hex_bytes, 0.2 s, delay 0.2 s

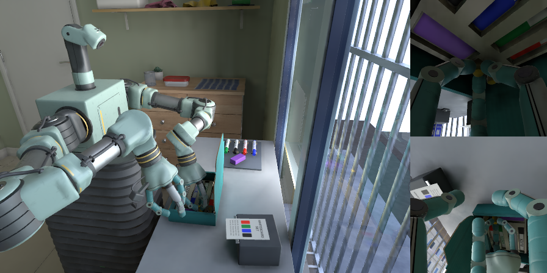R -86 468 536, 34 94 -5, -55 24 80, 39, tips 0 -28 146, 24 14 146, -24 14 146. L -30 589 686, 23 94 -27, 41 16 90, 9, tips 0 12 146, 11 -6 146, -12 -6 146. Base. Camera 626, -1 44 90, 100 2 0

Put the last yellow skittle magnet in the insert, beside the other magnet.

800800800800800800B89800800800800800800800800800800800800800800800E038008108028127F88027ED7F6804800800800
